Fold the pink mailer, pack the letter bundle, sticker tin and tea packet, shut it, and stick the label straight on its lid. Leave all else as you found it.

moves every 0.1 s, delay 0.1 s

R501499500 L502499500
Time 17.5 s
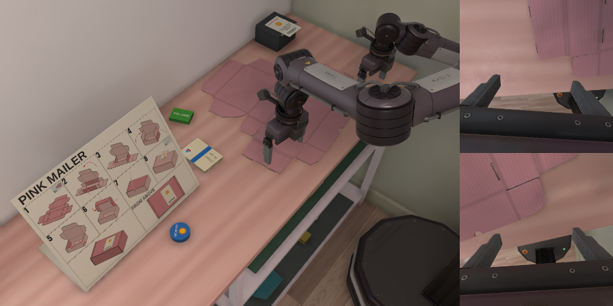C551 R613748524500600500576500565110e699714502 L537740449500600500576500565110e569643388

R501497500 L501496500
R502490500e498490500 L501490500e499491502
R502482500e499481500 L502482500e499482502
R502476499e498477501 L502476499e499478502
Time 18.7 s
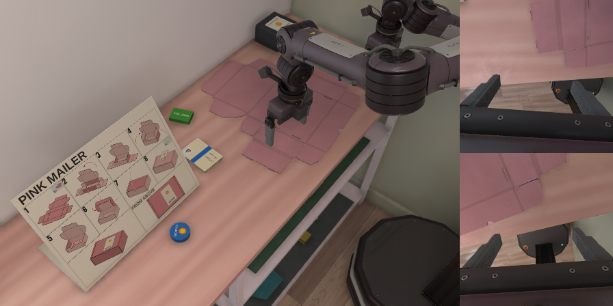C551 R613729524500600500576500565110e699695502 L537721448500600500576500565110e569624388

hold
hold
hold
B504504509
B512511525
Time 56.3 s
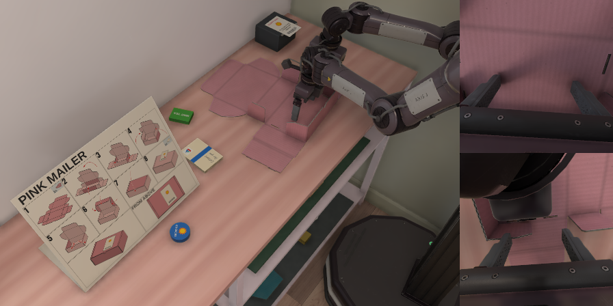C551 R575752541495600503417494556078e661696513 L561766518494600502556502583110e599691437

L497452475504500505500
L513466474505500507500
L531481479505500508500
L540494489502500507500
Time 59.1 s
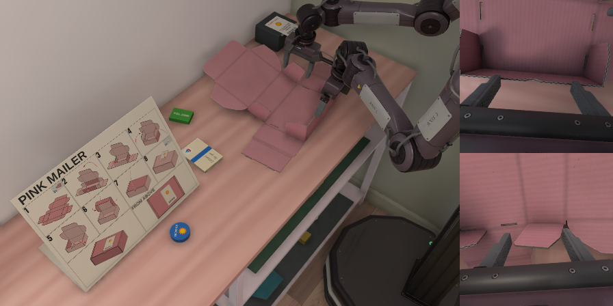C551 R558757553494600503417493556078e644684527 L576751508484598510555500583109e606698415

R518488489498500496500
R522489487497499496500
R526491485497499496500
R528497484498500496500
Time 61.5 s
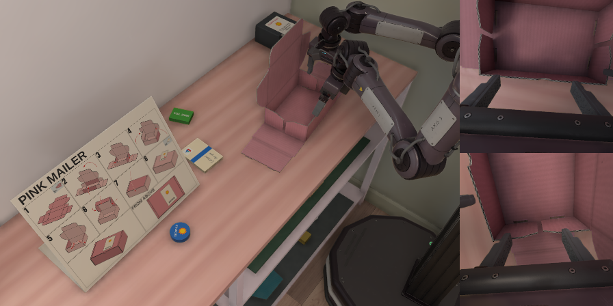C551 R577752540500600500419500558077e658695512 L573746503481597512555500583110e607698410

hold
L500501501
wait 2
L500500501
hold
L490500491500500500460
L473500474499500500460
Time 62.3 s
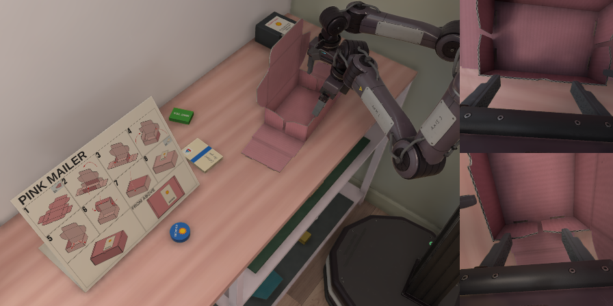C551 R577752540500600500419500558077e658695512 L573746504481597512555500583110e607698410

L462501463499500499460
L459500460500500499460
L459500460500500500463
L459500460
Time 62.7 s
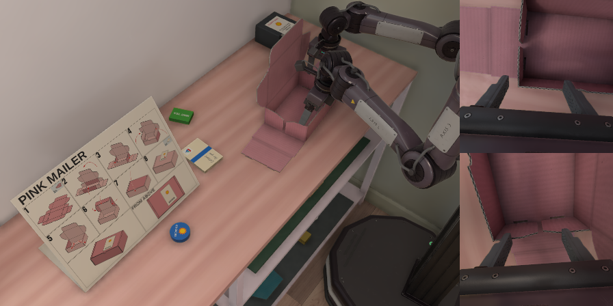C551 R577752540500600500419500558077e658695512 L558746489482598512555500583077e612699405

L460503461499500499500
L460507463498500498500
L460514465496500496500
L460521467495500493500
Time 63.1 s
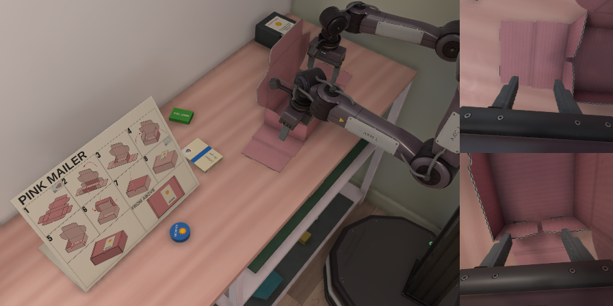C551 R577752540500600500419500558077e658695512 L540748472484598511556500583054e616699407

L462526469494500492500
L462527469494500492500
L468526474495499494500e460491501
L480527484497499496500
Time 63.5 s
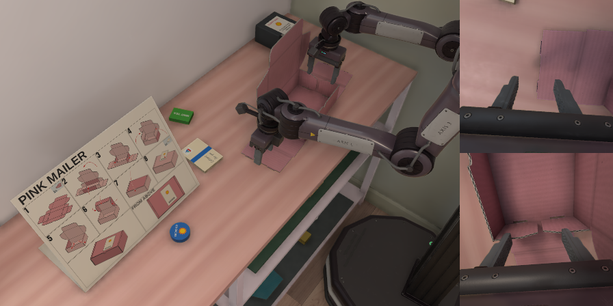C551 R577752540500600500419500558077e658695512 L523759457496600503556500583054e602697414

L491522492498500498500
L498510498
hold
hold
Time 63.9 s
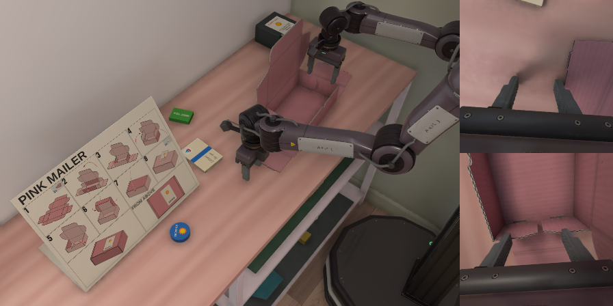C551 R577752540500600500419500558077e658695512 L517768452500600500556500583054e593694413

hold
hold
L501500502
hold
hold
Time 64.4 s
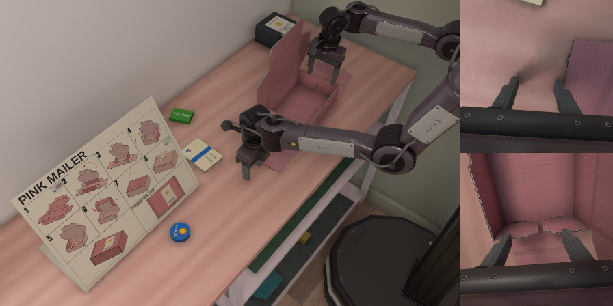C551 R577752540500600500419500558077e658695512 L517768453500600500556500583054e594695413

hold
L501503503
L502506504
L503504505
L504500506
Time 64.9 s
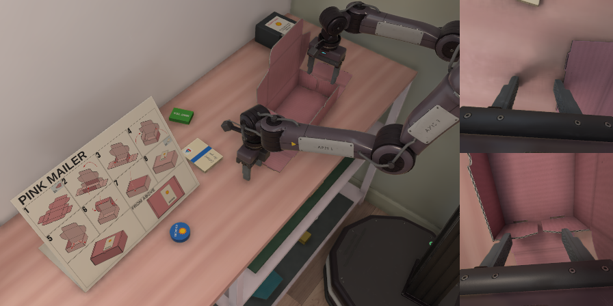C551 R577752540500600500419500558077e658695512 L517769453500600500556500583054e593694413

L503496505
L502492503501500501500
L502488504502500502500
L503484505501500502500
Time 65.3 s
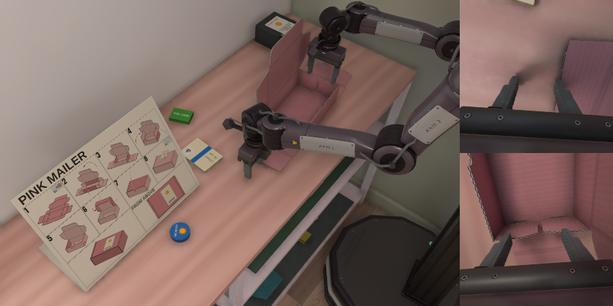C551 R577752540500600500419500558077e658695512 L518768454499600500555500583054e595695413

L504478507499500505500
L504473508496500508500
L505470510492501510500
L506469512489501512500
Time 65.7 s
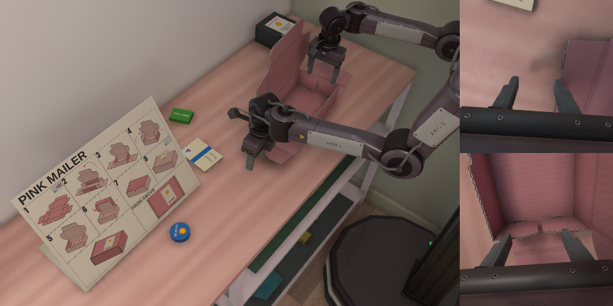C551 R577752540500600500419500558077e658695512 L519758456491600498555507583054e599696410

L508469514488501513500
L509473514488501513500
L507482511492501509500
L502494505497500502500
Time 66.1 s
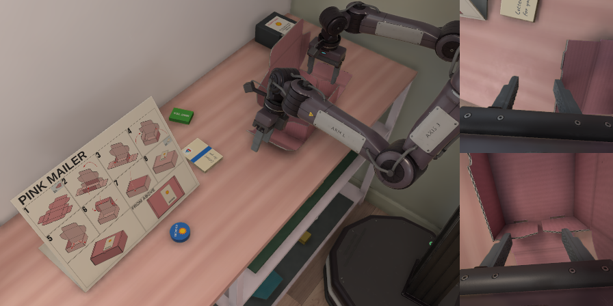C551 R577752540500600500419500558077e658695512 L522745461472594481553532579054e593694402

L494513493502498491500
L488530483506496482500
L488540481510497482500
L491541486513499487500
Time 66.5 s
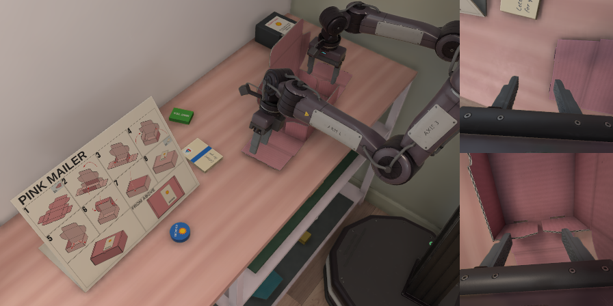C551 R577752540500600500419500558077e658695512 L520750458484597481554525581054e594695407

L495537491512500492500
L499531497510500495500
L500518500506500497500
hold
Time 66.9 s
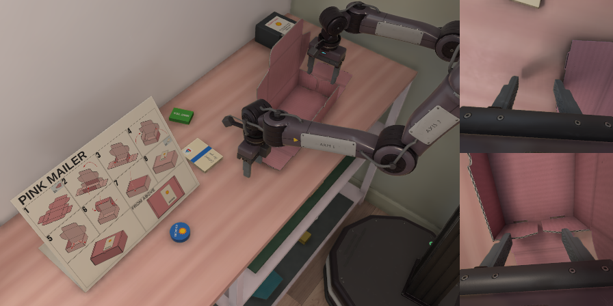C551 R577752540500600500419500558077e658695512 L517767453499600499555502583054e594695413

hold
hold
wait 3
L500500500
hold
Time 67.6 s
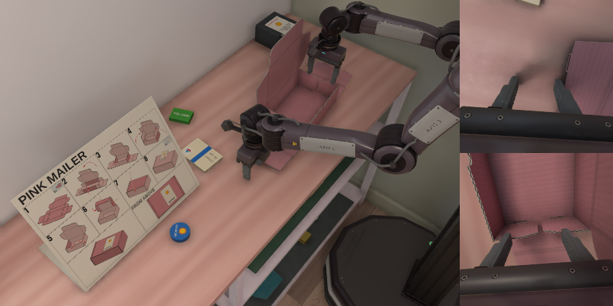C551 R577752540500600500419500558077e658695512 L517768453500600500555500583054e594695413

hold
hold
L501502503
L502503504
L503502505
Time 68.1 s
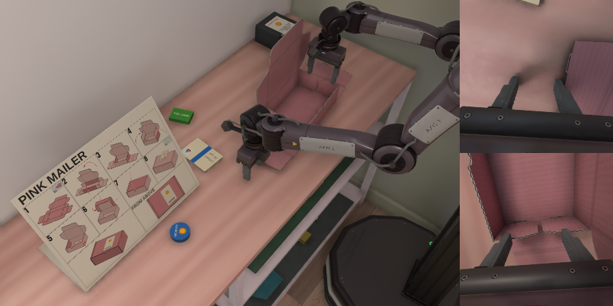C551 R577752540500600500419500558077e658695512 L517769453500600500555500583054e594695413

L503499505
L503490505501500502500
L503479505503500505500
L506469509504500507500
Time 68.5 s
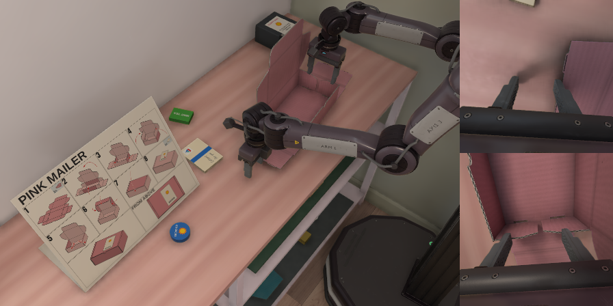C551 R577752540500600500419500558077e658695512 L518766455498600501555500583054e595695413

L509463514505500507500
L513461520505501507500
L516461525505501507500
L520465530505500508500
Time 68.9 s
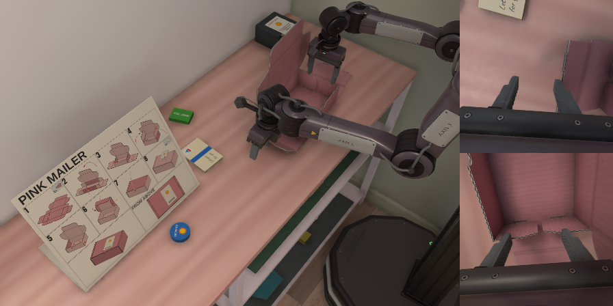C551 R577752540500600500419500558077e658695512 L522750461486599509556500583054e605698412

L522469535506500508500
L523477539506500508500
L524485543506500508500
L525495545509500506500
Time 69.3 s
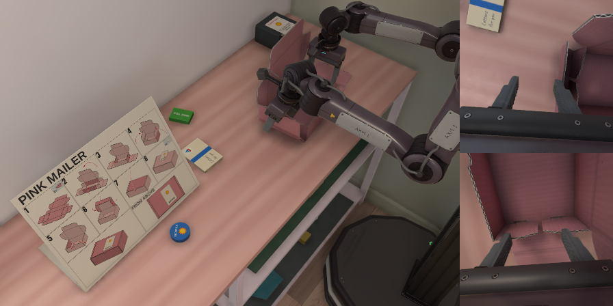C551 R577752540500600500419500558077e658695512 L532737476474595517555500584054e611699409

L525503544513500504500
L520512538516500500500e509501497
L513519530519500495500e520502509
L507528525520499494500e523502513
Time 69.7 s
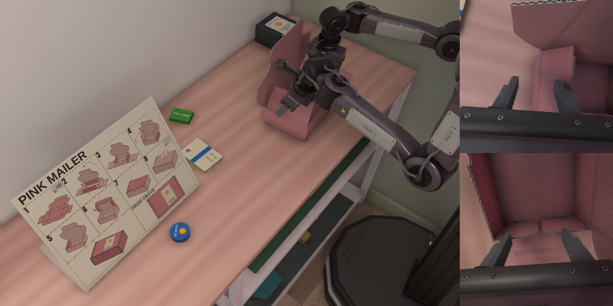C551 R577752540500600500419500558077e658695512 L541740493471589536555485582054e612699404

L503535520516498497500e514500508
L500532513502498506500
L499526505487499514500
L499523498485499514500
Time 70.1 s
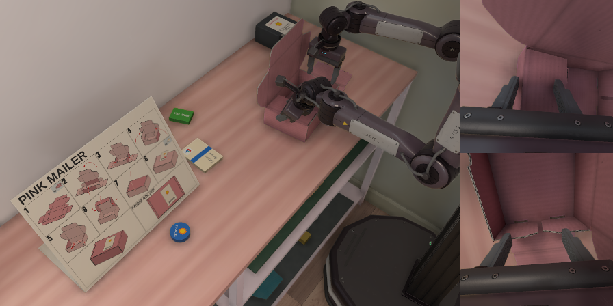C551 R577752540500600500419500558077e658694512 L542753500469583546554476581054e617699406

L497523494490499509500
L495522491498500504500
L494520489504500500500
L496513492505500498500
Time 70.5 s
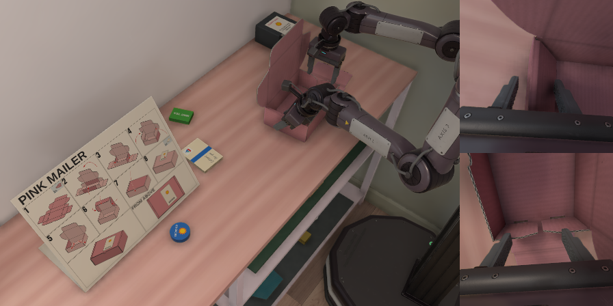C551 R577752540500600500419500558077e658695512 L540762498459583538555490583054e608698402

hold
hold
hold
L500500500494500504460
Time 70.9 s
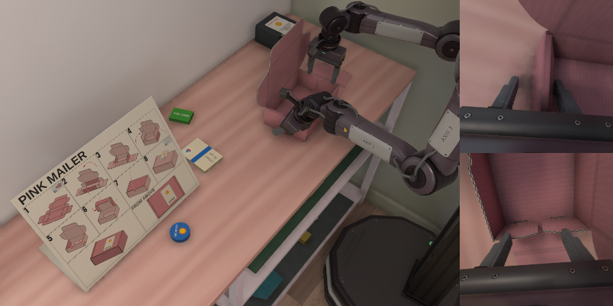C551 R577752540500600500419500558077e658695512 L540765496460582541555486582054e610698400

L500500500489500507460
L500501500491500505460
L499501500496499502460
L497502497503499497473
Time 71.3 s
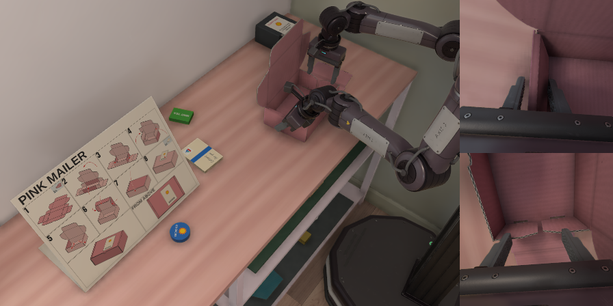C551 R577752540500600499419500558077e658695512 L541764498455583533556498583028e606698402

L495502495508499495500
R502512499 L499503497501500499500
L499504499492500505500
L500504499489501507500
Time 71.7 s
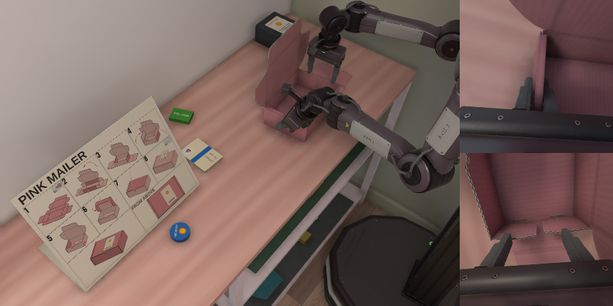C551 R577752540500600500419500558077e658694512 L540764496456583534555495583012e608698401

L500504499489501506496
L501503500496500501500
L501504500503499497500
L501504500502499497500
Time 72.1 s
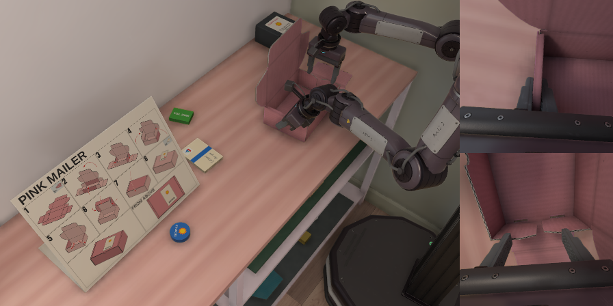C551 R577752540500600500419500558077e658694513 L540764496452583531556502583009e605697402

hold
hold
R505498505502506504477 L500502500
R509487511504514509500 L500502501
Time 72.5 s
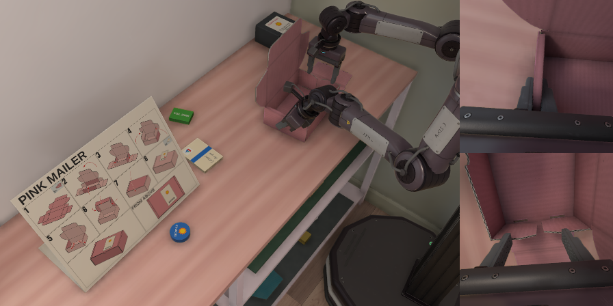C551 R577752540499600500419499559077e658694512 L540764496453583531556500583009e606698402

R513487520503522509500
R517495525500528506500
R518501527498531505500
R518502528498532505500
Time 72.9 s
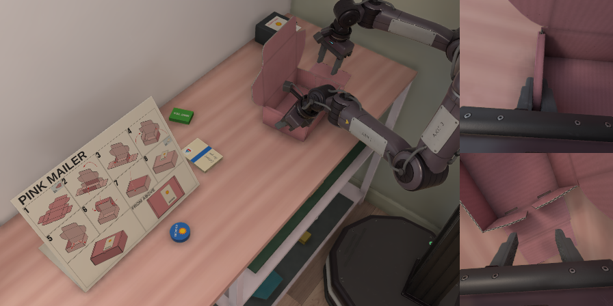C551 R583749550489599505446490584054e667697510 L539764497453583531555500583009e606698401

R517502527498532505500
R517503527498532504500 L502501499500500499500
R517504528498531503500 L502501499502500498500
R517507528497530502500 L502501499504500496500
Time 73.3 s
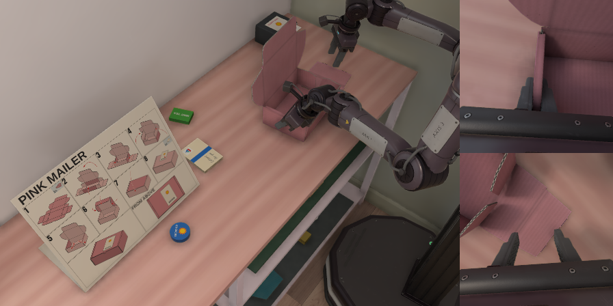C551 R590750562486599508494491599054e673698510 L539764497453583532555499583009e606698401

R518513528496530499500 L502501498505500495500
R518519528495529496500 L502501498505500496500
R519525528493528493500 L501501499503500497500
R519528526492526491500 L501501499501500498500
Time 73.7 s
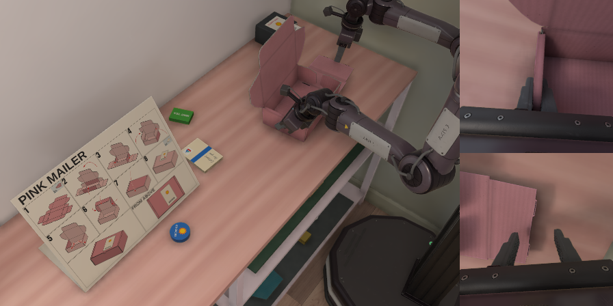C551 R598757575492600506538498592054e672698513 L539764496457582538555491583009e609698400

R512518516494516494500
R504505504
hold
R500499498501500500500
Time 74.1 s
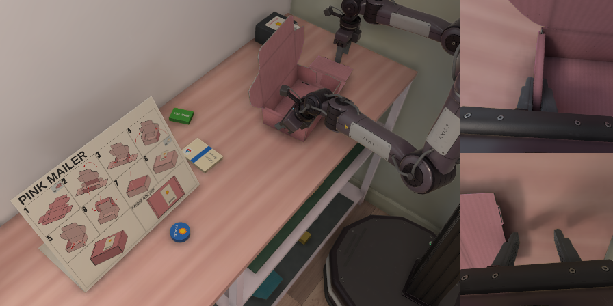C551 R602764581500600499556501583054e666696519 L539764496457582538555490583009e610698400

hold
R500500498
R498500494
R495498491501499500500
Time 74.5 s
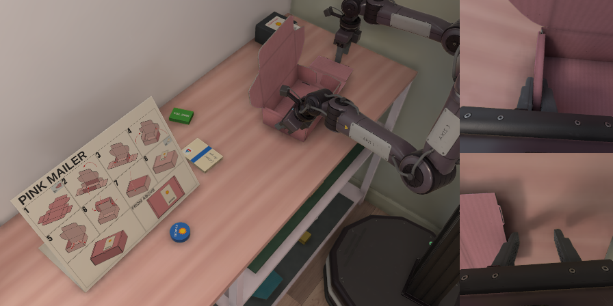C551 R602764580500600500556500583054e667696519 L539764496458582538555490583009e610698400

R495492492503499502500 L502501500498500500500
R496484493504500505500 L502501501495500502500
R494477488504500508500 L503502502494500503500
R491473484505500509500 L503502502495500502500
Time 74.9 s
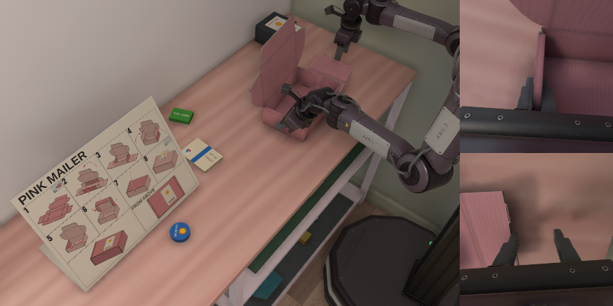C551 R600759577495600504556499583053e669697516 L539764496454582533555497583009e608698400

R489470482505500508500
R487468479504500507500
R483469473504499507500
R479471467505499508500
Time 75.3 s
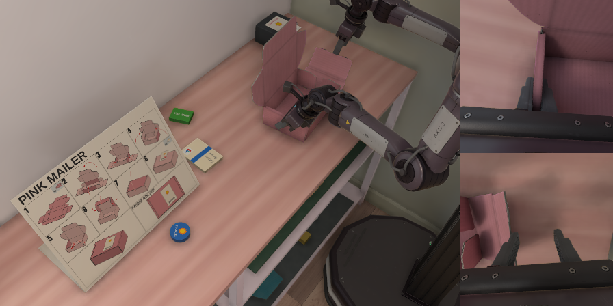C551 R595745570483598512556499583053e674698508 L539764496453583531555500583009e606698401

R475477463505500508500
R472485461505500509500
R470495459502500511500
R470503460498500513500
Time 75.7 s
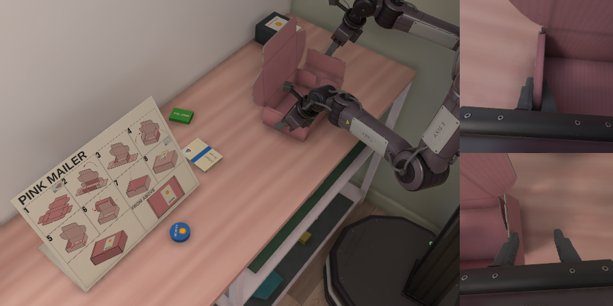C551 R583737553471594520556500583053e681699507 L539764496453583531555500583009e606698401

R474511467493500515500e497501473
R478518476488501516500e488499457
R482528485487501516500e482497456
R484535491491501514500e488498479
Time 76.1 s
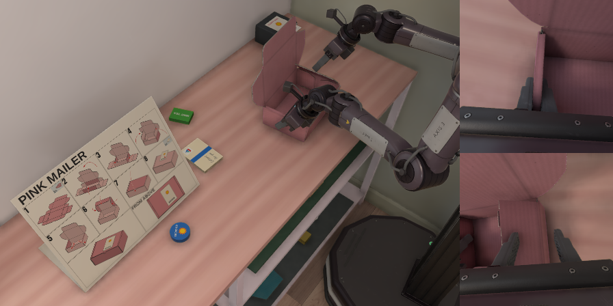C551 R572743541450586508554523581054e680699497 L539764496453583531555500584009e606698402

R490532495505501504500e508502515
R496524498518501494500
R503523501518501492500
R507524505513501495500
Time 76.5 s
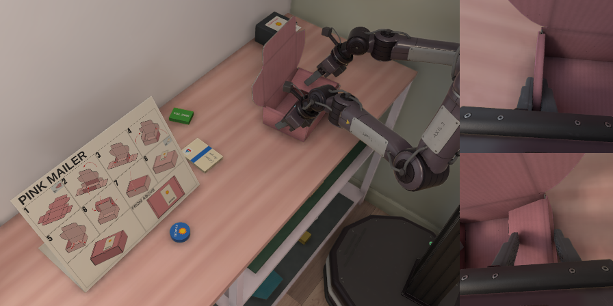C551 R568755539448583518554516583054e681699499 L539764496453583531555500584009e606698402

R508522509505501499500 L502502500499501499500
R508519510498500503500
R507512507496500504500
R504504503
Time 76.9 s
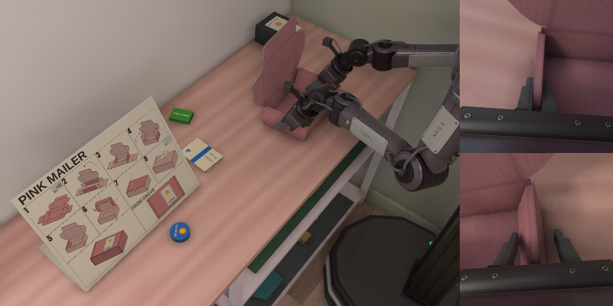C551 R570764542447582522555513583054e683699503 L539764496453583531555500584009e606698402

hold
hold
R500500500506500496460
R501500500511500492460
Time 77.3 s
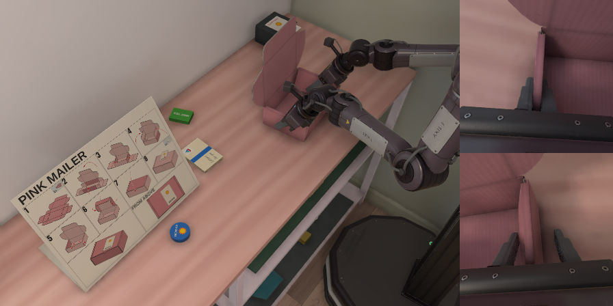C551 R571765543447582522555513583054e684699502 L539764496453583531555500584009e606698402

R501499500509500494460
R501500500
R500500501496500503500
R501499501492500506467
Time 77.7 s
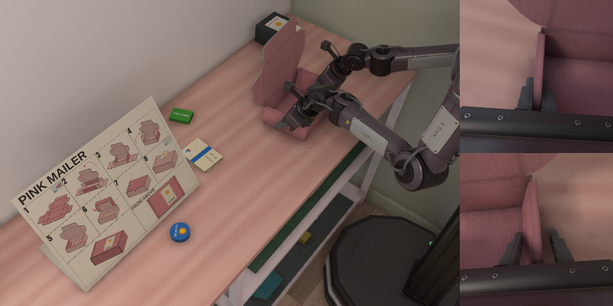C551 R571765542452583530555502583034e682699506 L539764496453583531555500584009e606698402

R502500502498500502500
R501500502507500496500
R500500501512500493500
R499500499511500494496
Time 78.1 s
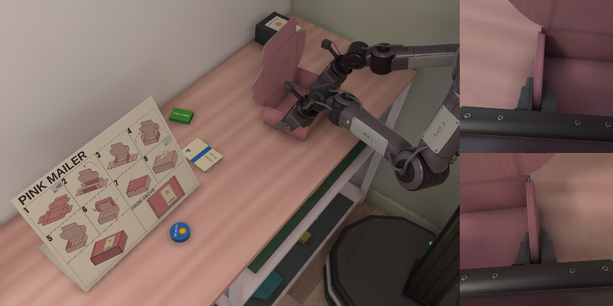C551 R571765543454583531555500583010e682699506 L539764496453583531555500584009e606698402

R499501499504501498500
R499502499497501502500
R499502499497501502500
hold
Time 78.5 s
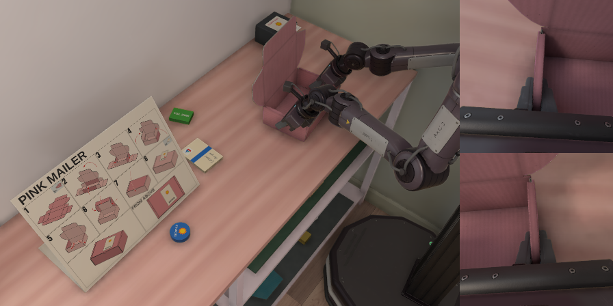C551 R571765543453583531555500584008e682699507 L539764496453583531555500584009e606698402

hold
R498503500502500500500 L501505500498500500500
R497506501503500499500 L500509500497500501500
R497510501503500499500 L499513500497500501500
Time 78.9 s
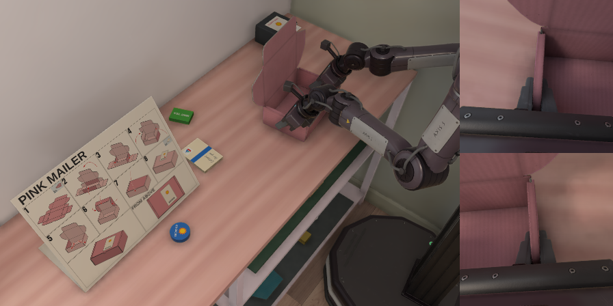C551 R571765543454583531555499584008e682699507 L539764496452583530555501584009e606698402

R497513501504500498500 L499516500496500501500
R497514501
L500517500497500501500
hold
hold
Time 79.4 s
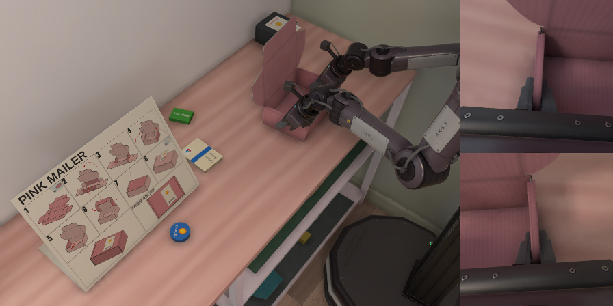C551 R571765543454583532554498584009e680699507 L539764496452583530555502583009e605698403

R497514501503501499513 L500517500497500501513
R496515501
R496517501504501498500
R497519501
R496517501504501499500
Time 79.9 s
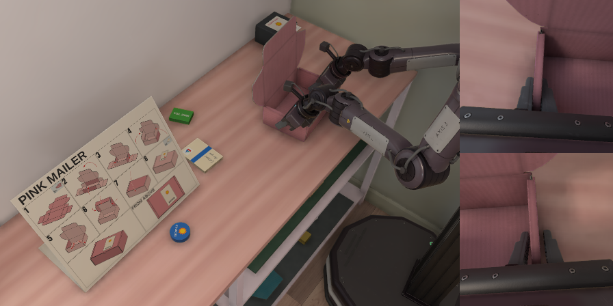C551 R571766543455583533554496584022e680699508 L540764496452583530555502583012e605698403

R496518501504501499500 L498512502
R495515501503501501500 L498513502498500502500
R495511501501501502500 L498515503498500503500
R495509501 L498516503
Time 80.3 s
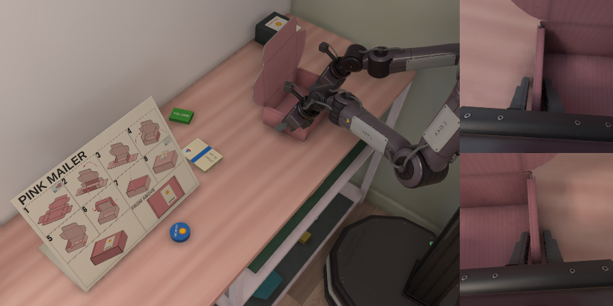C551 R571766543457584533554495584022e679699508 L540766496453584527556504583022e604698404

R495507501501501503500 L498517503499499503500
R495506501 L498518503
R495508501 L498516503
R496510501502501500500 L498507503501499502500
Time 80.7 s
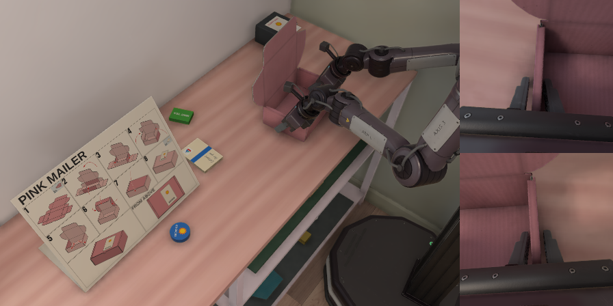C551 R571766543455583532554496584022e680699508 L540766496453584526556506583022e604698405

R496513501503501500500 L498494503503499501500
R496516501504501500500 L501469502505499501500
R496518501504501500500 L502446497505499501500
R496518501503501500500 L487447487505500504500
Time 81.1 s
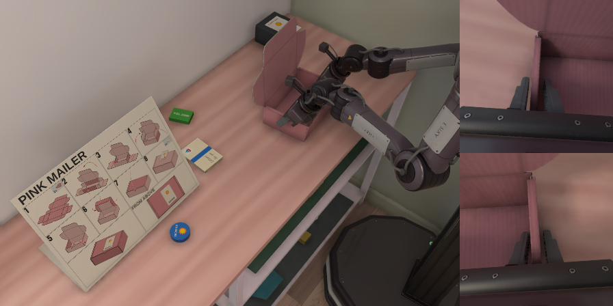C551 R571766543457583534554494584022e680699508 L541756496453583529555502583022e606698402

L468459479506500507500e499496475
L454468475507500509500
L447473478508500512500
L445484498511500517500
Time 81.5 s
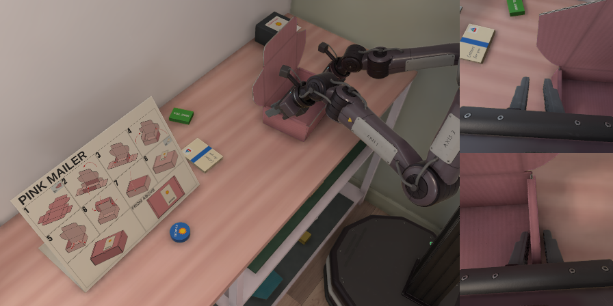C551 R571766543458584534554493584022e679699508 L527738486444574537555500583022e606696392

L449494516513500520500
L467499515508500513500
L488501507503500505500
hold
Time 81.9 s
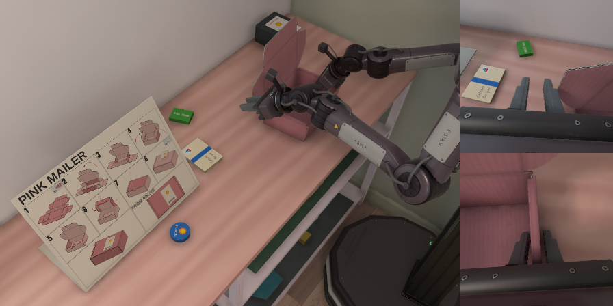C551 R571766543458584534554494584022e679699508 L511734489430555546555500583022e602695392

hold
hold
hold
L496503502
